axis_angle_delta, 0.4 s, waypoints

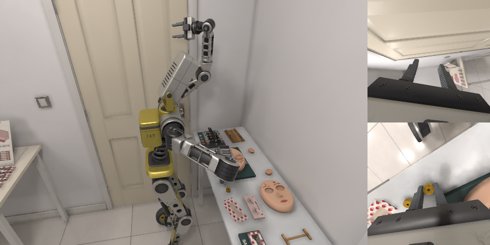R 312 -205 20, 0 0 -100, 31 95 0, 26. L 128 241 785, -81 57 -15, -6 -33 -94, 50. Base. Camera -30 -1093 960, 12 85 -51, 99 -16 -3

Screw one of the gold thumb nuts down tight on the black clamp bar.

right position: 1.1 2.9 6.6; rotation: -0.02 0.01 1.00 4.7; gripper: 1.8
left position: 0.0 0.0 0.0
base: 0.0 0.0 0.0
